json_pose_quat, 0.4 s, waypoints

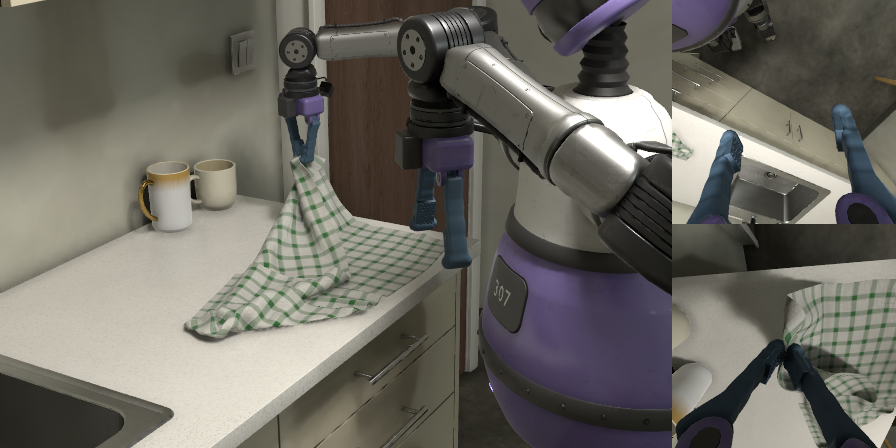R 299 -709 144, 0 1 -100, -43 90 1, 2. L 340 232 328, 0 0 -100, 0 100 0, 100. Camera 699 1293 763, -21 -91 -35, -97 23 -2
{"right": {"position": [0.299, -0.709, 0.144], "rotation": [0.001, 0.223, -0.975, -0.003], "gripper": 0.002}, "left": {"position": [0.340, 0.232, 0.328], "rotation": [0.000, 0.000, 1.000, 0.000], "gripper": 0.100}}

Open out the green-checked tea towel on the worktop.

{"right": {"position": [0.339, -0.746, 0.087], "rotation": [0.000, 0.088, -0.996, -0.003], "gripper": 0.005}}
